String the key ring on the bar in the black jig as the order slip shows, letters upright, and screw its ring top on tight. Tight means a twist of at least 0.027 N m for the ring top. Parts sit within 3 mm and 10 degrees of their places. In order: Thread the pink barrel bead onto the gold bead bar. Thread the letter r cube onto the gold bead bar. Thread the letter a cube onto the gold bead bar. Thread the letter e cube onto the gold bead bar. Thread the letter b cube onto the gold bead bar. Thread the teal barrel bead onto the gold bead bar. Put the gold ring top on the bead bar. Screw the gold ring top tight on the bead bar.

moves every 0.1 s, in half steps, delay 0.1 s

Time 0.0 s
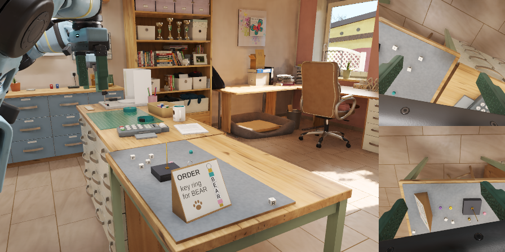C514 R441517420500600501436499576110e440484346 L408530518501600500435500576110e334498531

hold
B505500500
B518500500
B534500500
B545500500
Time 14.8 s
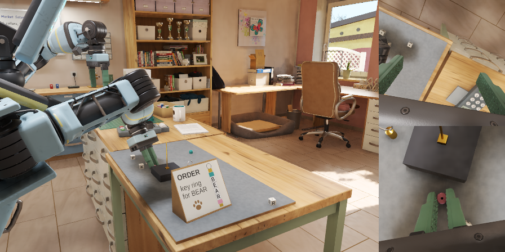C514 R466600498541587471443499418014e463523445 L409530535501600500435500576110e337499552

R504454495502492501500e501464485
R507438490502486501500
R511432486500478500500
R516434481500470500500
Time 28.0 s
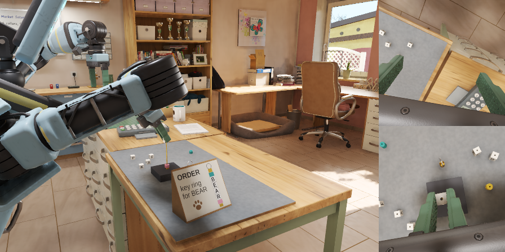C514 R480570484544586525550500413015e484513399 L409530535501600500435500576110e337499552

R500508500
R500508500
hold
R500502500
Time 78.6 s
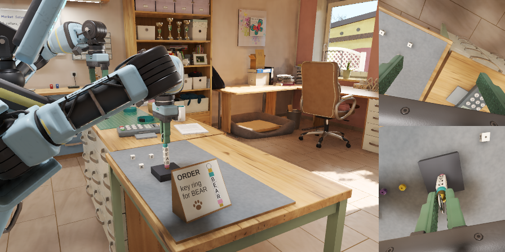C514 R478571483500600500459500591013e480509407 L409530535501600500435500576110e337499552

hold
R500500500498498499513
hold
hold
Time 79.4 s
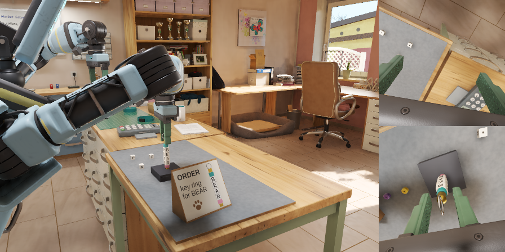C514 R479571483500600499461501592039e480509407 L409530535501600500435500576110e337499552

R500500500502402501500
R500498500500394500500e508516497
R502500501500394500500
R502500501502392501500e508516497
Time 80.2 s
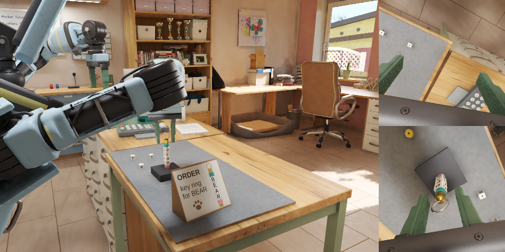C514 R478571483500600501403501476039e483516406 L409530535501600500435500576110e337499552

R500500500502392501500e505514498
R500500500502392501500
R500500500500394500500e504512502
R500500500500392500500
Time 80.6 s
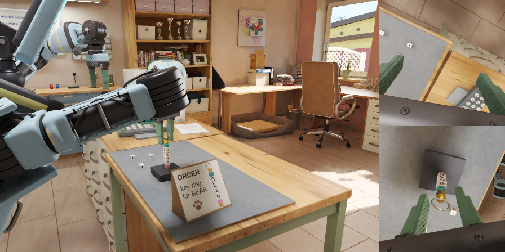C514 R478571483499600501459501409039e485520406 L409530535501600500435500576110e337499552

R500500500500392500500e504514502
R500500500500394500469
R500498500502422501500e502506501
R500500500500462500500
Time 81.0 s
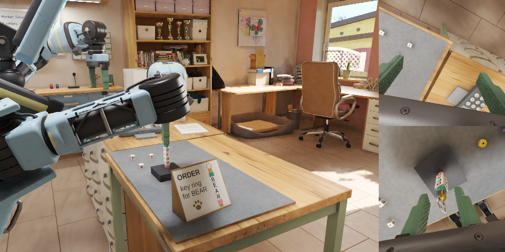C514 R478571483499600501526501404031e485523407 L409530535501600500435500576110e337499552

hold
R500500500500500500500
R500500500500532500500
R500500500500580500500
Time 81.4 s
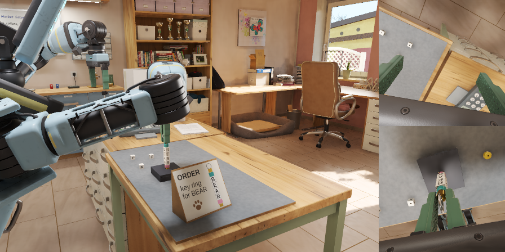C514 R478571483499600501542501409013e485523407 L409530535501600500435500576110e337499552

R500500500500610500500e496486498
R501500498498620499500
R501500498498622499500e493478501
R500502500498620499500
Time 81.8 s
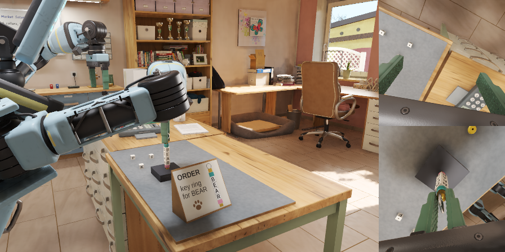C514 R479571483500600501461501408013e484520406 L409530535501600500435500576110e337499552

R500502500498620499500e493480501
R501502498500620500500
R501502498500620500500e493480501
R499502497498620499500
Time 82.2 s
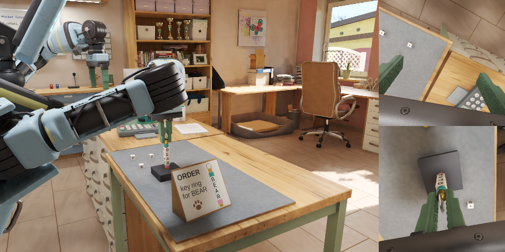C514 R479571483501600501408501462013e484517406 L409530535501600500435500576110e337499552

R498502499498620499500e490480506
R500502500500620500500
R500502500500620500500e490480502
R501502498500620500500
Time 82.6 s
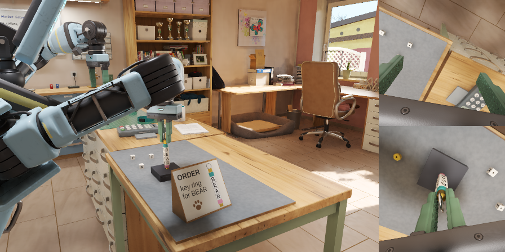C514 R479571483501600500418500558013e481511407 L409530535501600500435500576110e337499552

R501502498498590499500
R501502498498542499500
hold
R500502500500500500500
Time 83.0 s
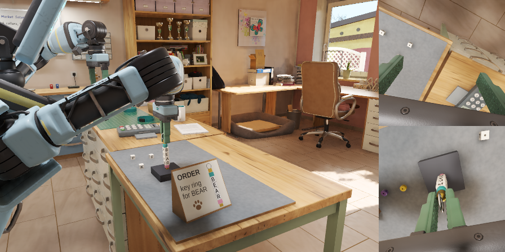C514 R478571483500600500458500591013e480510407 L409530535501600500435500576110e337499552

R500502500500500500513
hold
hold
hold
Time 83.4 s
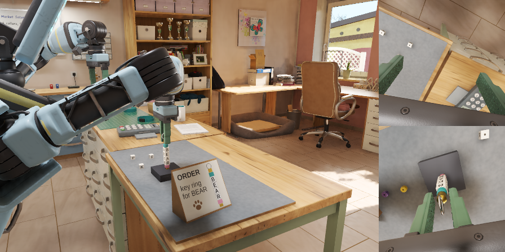C514 R478571483500600500459500591026e480510407 L409530535501600500435500576110e337499552

R500498500500498500513
R500498500499468502500e500500500
R500500500499420502500
R500500500499390502500e509518500
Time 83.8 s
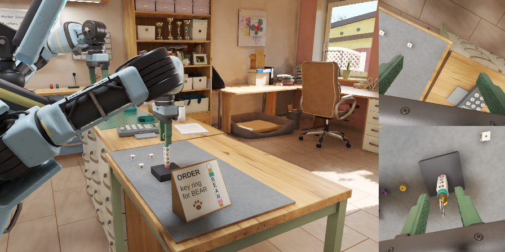C514 R478571483500600499443501582039e481511407 L409530535501600500435500576110e337499552

R500500500499380502500
R502498501501380503500e508518497
R502502501499380502500
R500500500500380500500e506516501
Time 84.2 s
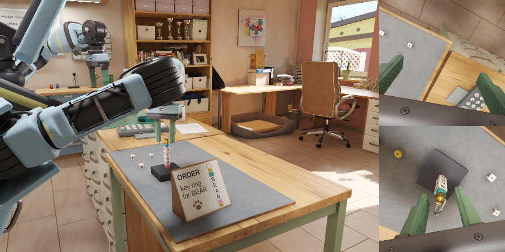C514 R479571483500600499400500508039e483515407 L409531535501600500435500576110e337499552

R500500500499380502500
R500500500499380502500e504514500
R500502500499380502500
R500498500500378500500e504512500
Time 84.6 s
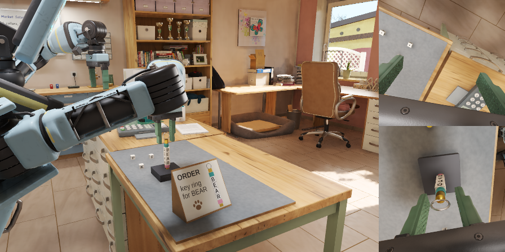C514 R479571483500600499423499436039e484518407 L409530535501600500435500576110e337499552

R500500500499380502500
R500500500499380502500
R500502500499380502469e504514502
R502500501500410500500
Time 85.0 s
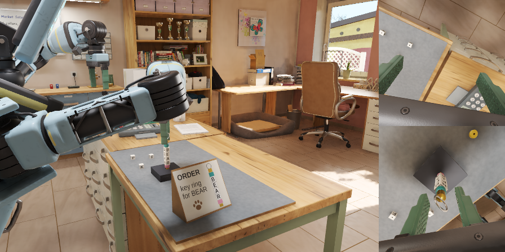C514 R478571483501600499503499400039e485522407 L409530535501600500435500576110e337499552

R500500500500460500500
R500500500500490500500
hold
R500500500500532500500
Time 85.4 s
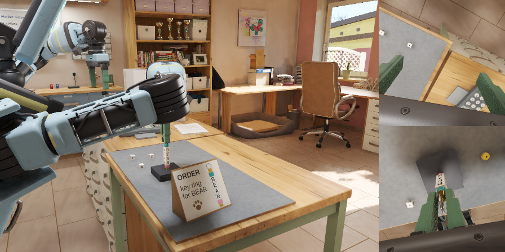C514 R479571483501600499542499409013e485523407 L409530535501600500435500576110e337499552

R500500500500580500500e496486498
R500500500501610498500
R500500500501620498500
R500500500501622498500e495484502
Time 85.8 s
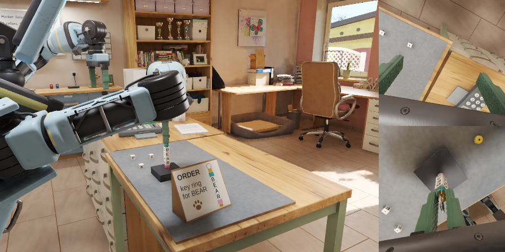C514 R479571483501600499495500400013e485521407 L409530535501600500435500576110e337499552

R500500500501620498500
R499500497499620497500e494482499
R499500497500620500500
R500500500500622500500e492480503
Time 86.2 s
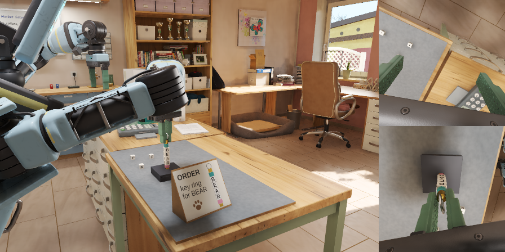C514 R479571483501600499419500442013e484518407 L409530535501600500435500576110e337499552

R500500500500620500500
R500500500499620497500e491480500
R500500500499620497500
R500500500501620498500e491478500
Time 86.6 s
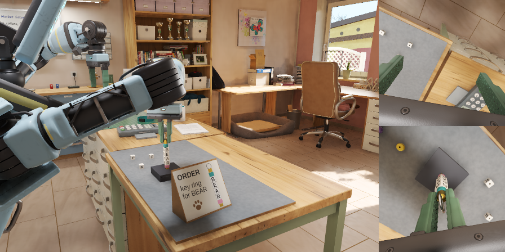C514 R479571483500600499404500528013e482514407 L409530535501600500435500576110e337499552

R501500498501620498500
R501500498501590498500e491480500
R501500498498542499500
hold
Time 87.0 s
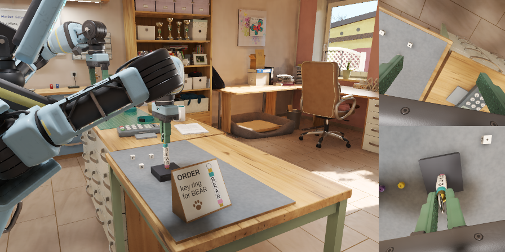C514 R479571483500600500454500589013e480510407 L409530535501600500435500576110e337499552

hold
R500500500500500500513
hold
hold
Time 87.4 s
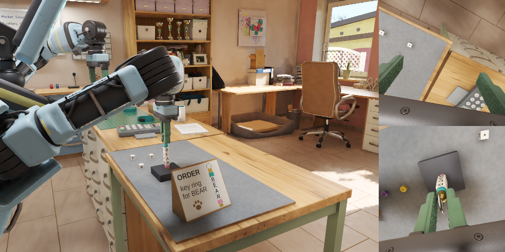C514 R479571483500600500458500591026e480509407 L409530535501600500435500576110e337499552

hold
R500500500500490500513
R500500500500450500500
R500500500500412500500e507516499
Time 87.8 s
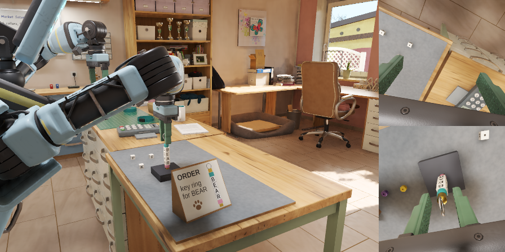C514 R479571483500600499452500587039e481510407 L409530535501600500435500576110e337499552

R500500500499396502500
R500500500499394502500e507516499
R500500500501392503500
R500500500502392501500
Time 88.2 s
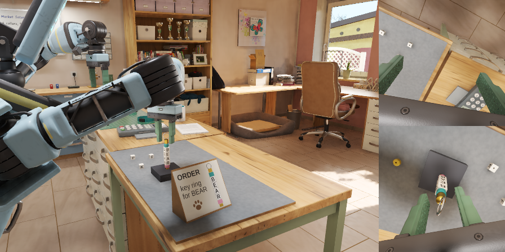C514 R479571483500600499404500530039e482514407 L409530535501600500435500576110e337499552

R500500500502392501500e507516499
R500500500500394500500
R499500502499392502500e504512502
R500502500499392502500
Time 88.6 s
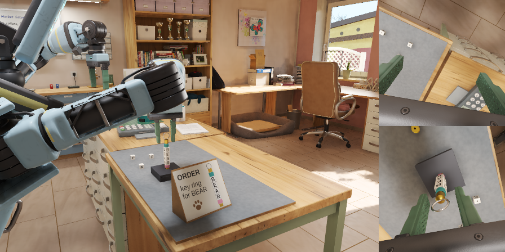C514 R478571483500600500412500452039e484518407 L409530535501600500435500576110e337499552

R502500501500394500500
R500500500500392500500e504512502
R500500500499392502500
R500500500499392502500e504512497
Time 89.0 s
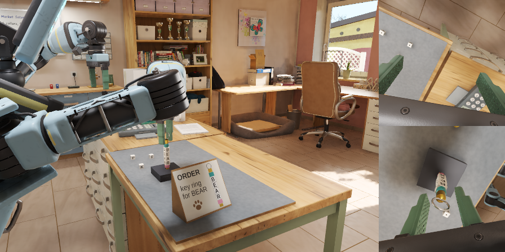C514 R479571483500600500473500404039e485521407 L409530535501600500435500576110e337499552

R500502500501392503500
R500498500502404501469
R500500500500442500500e501504498
R500500500500480500500
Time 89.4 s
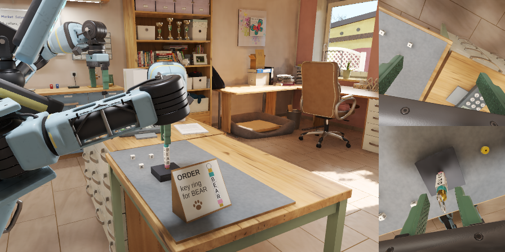C514 R479571483499600500539500408034e486524407 L409530535501600500435500576110e337499552

hold
hold
hold
R500500500500512500500
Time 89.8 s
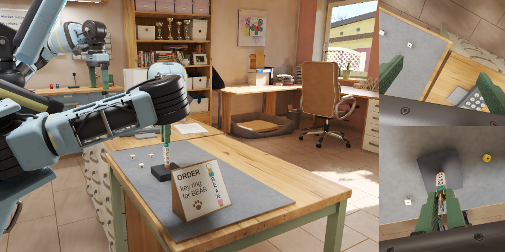C514 R479571483499600500547500412013e485523407 L409530535501600500435500576110e337499552

R500500500500554500500
R500500500501598498500e496484498
R500500500499618497500
R500500500499620497500
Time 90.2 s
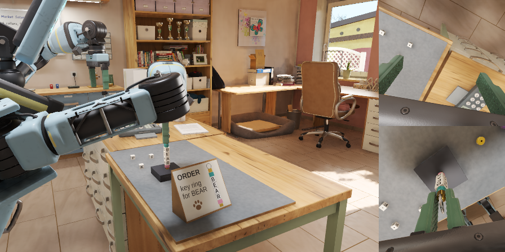C514 R479571483500600500500500400013e485522407 L409530535501600500435500576110e337499552

R500500500498620499500e495484497
R501500498500620500500
R501500498498622499500e493480501
R498500499498622499500
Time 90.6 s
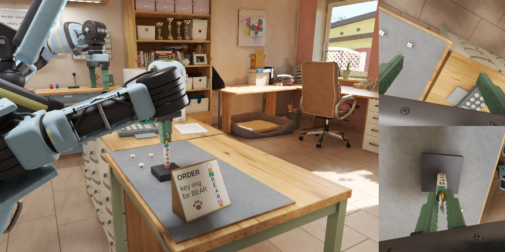C514 R479571483500600500422500438013e484519406 L409530535501600500435500576110e337499552

R498500499498620499500e492480503
R500500500500618500500
R500500500499620497500e492480498
R500500500499622497500
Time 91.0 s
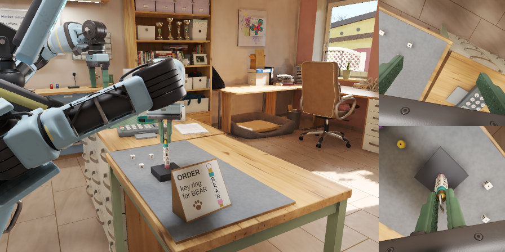C514 R479571483500600500406500533013e482514407 L409530535501600500435500576110e337499552

R501500498499622497500e490478502
R501500498500608500500
R501500498500564500500
R501500498498522499500
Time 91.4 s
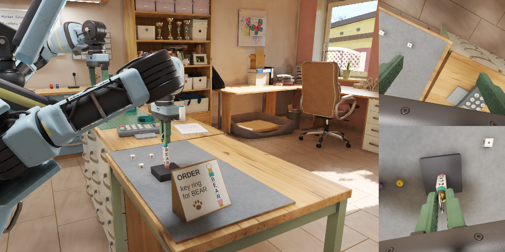C514 R479571483500600500449500586013e481511407 L409530535501600500435500576110e337499552

R500500500498504499500
R500500500
R500500500500500500513
hold
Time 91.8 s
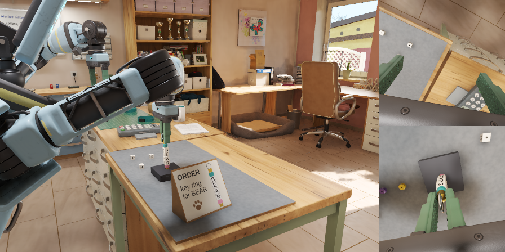C514 R479571483500600499453500588013e481511407 L409530535501600500435500576110e337499552

hold
hold
R500500500500490500513e497494501
R500500500500454500500
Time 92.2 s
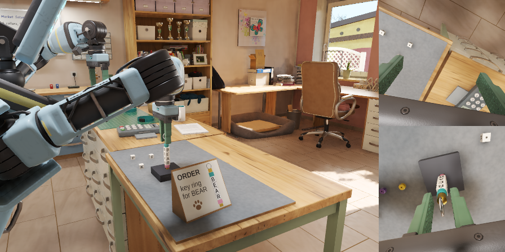C514 R479571483500600500452500588033e481511407 L409530535501600500435500576110e337499552

R500500500500418500500
R500500500499402502500e508518497
R500500500499400502500
R500500500501398503500e505512498
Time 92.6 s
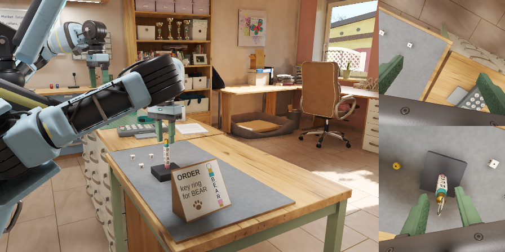C514 R479571483500600499411500546039e482513407 L409530535501600500435500576110e337499552

R500500500502398501500
R500498500500398500500
R500500500500398500500e505516503
R502500501499398502500
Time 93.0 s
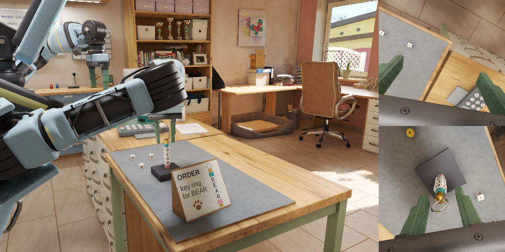C514 R479571483500600500404500472039e483516407 L409530535501600500435500576110e337499552

R500500500499398502500
R500500500500398500500e504512500
R500500500502400501500
R500500500501400503500e504510497
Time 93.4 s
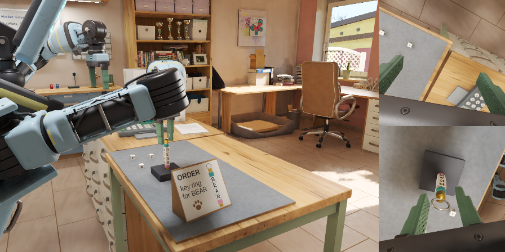C514 R479571483500600500457500409039e485520407 L409530535501600500435500576110e337499552

R500502500499398502500
R499500502500398500500
R500500500500398500500e503510499
R501500498500398500500
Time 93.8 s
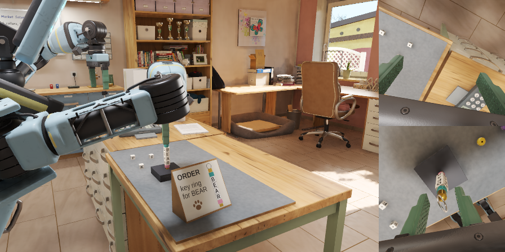C514 R479571483500600500532500405039e485523407 L409530535501600500435500576110e337499552

R500500500500408500500
R499500502499444502500
hold
hold
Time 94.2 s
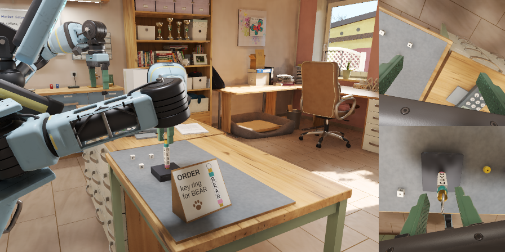C514 R479571483499600499569500427039e486525407 L409530535501600500435500576110e337499552

R500500500500500500467
hold
hold
hold
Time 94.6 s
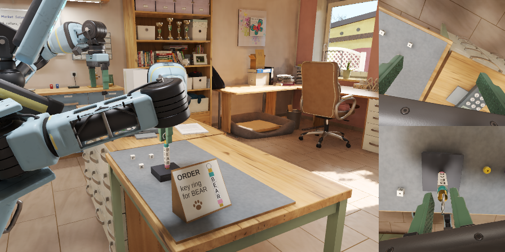C514 R479571483499600499569500428018e486525408 L409530535501600500435500576110e337499552

hold
hold
R500500500500510500500e498492499
R500500500501548498500e497486496
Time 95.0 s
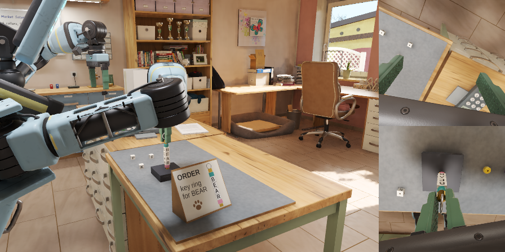C514 R479571483499600499568500427013e486525408 L409530535501600500435500576110e337499552

R500500500501584498500
R501500498501598498500
R501500498500600500500e496484498
R501500498498602499500
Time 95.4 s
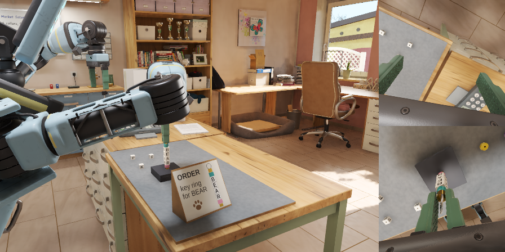C514 R478571483500600500515501401013e485523407 L409530535501600500435500576110e337499552

R500500500498602499500
R500500500498602499500e495486502
R501500498498602499500
R499500497498602499500
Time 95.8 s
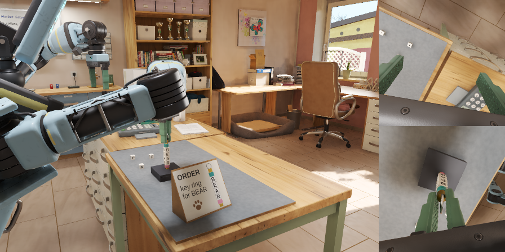C514 R479571483500600500435500424013e484519407 L409530535501600500435500576110e337499552

R498500499498604499500e494484504
R498500499498602499500
R498500499498602499500e493482501
R501502498500602500500
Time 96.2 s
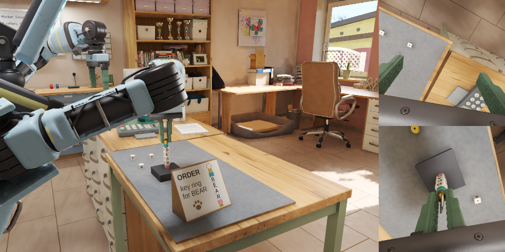C514 R479571483500600500401500490013e483516407 L409530535501600500435500576110e337499552

R501502498500602500500e495486502
R501502498498602499500
R500502500498598499500e491480500
R500502500499582497500
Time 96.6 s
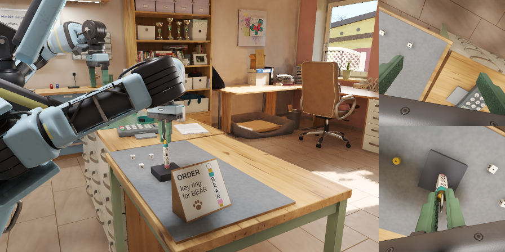C514 R479571483500600500415500553013e482514407 L409530535501600500435500576110e337499552

R500502500499564497500
R501502498498550499500
R500500500500496500500
hold
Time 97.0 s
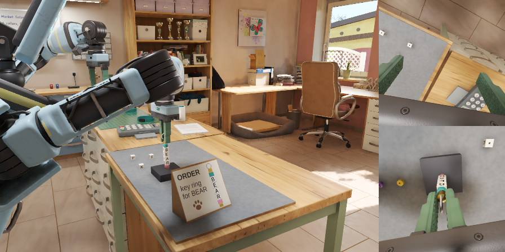C514 R478571483500600499439501580013e481511407 L409530535501600500435500576110e337499552

hold
hold
hold
R500500500500518500500
R500500500500538500500e496490500
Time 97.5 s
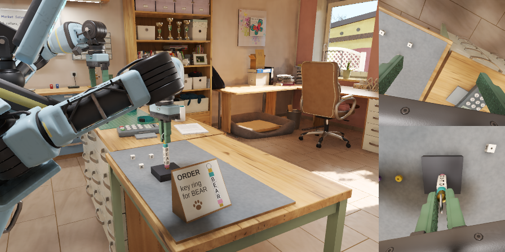C514 R478571483500600499440501580013e481512407 L409530535501600500435500576110e337499552

R500500500501546498500
R500500500501546498500
R500500500500488500500 L500500500
hold
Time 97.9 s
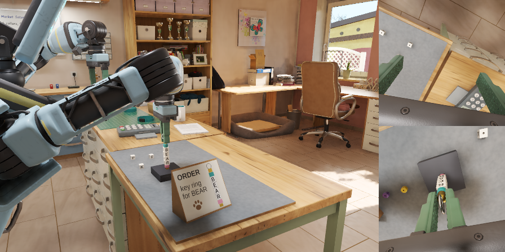C514 R478571483501600500454501589013e481511407 L409530535501600500435500576110e337499552

hold
hold
hold
R500500500500520500500e496490500
R500500500500538500500
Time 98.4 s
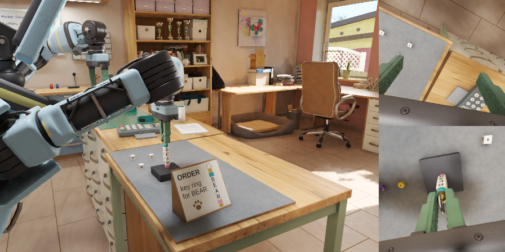C514 R478571483501600499450501587013e481511407 L409530535501600500435500576110e337499552

R500500500500546500500
R500500500500548500500
R500500500500548500500
R500500500500494500500
